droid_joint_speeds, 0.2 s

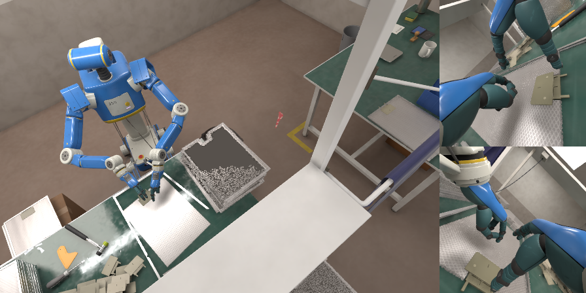R joints 51 38 -43 94 -157 55 -135, 720 -75 86, 40 12 -91, 88 24 42, 96, tips 15 -11 123, 21 106 124, 4 106 125. L joints 63 32 -55 75 45 -45 28, 737 5 40, 23 -13 -96, -84 47 -27, 0, tips 33 -78 95, 28 -101 125, 5 -40 63. Torso joints 462. Base. Camera 1537 136 1470, -53 18 -83, 44 89 -8

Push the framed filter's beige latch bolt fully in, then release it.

[0.35, -0.10, 0.05, 0.18, -0.07, 0.71, 0.30, 0.00, 0.000, 0.000, 0.000, 0.000, 0.000, 0.000, 0.000, 0.000, 0.000, 0.16, 0.37, 0.17, 0.35, 0.57, -0.23, -0.39, 1.00, 0.000, 0.000, 0.000, 0.000, -0.014, -0.004, 0.000, 0.000, 0.000, 0.001, 0.000, 0.000, 0.00]
